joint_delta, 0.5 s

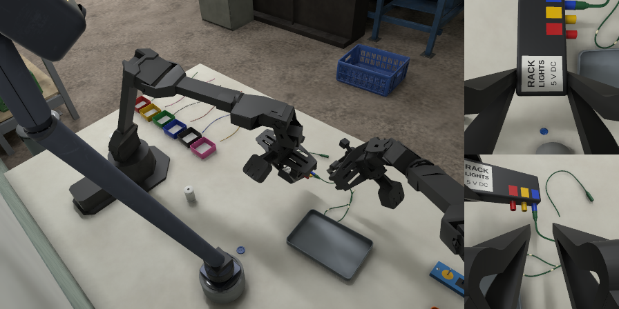R joints 47 12 103 41 36 111, 343 -45 132, 8 66 -74, 100 -5 6, 22. L joints 68 27 73 -9 82 -112, 268 35 120, 13 7 -99, -2 -100 -7, 43. Camera -201 -368 789, 44 58 -69, 72 -68 -11

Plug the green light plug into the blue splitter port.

R422487467509577511500 L540576427438365353490
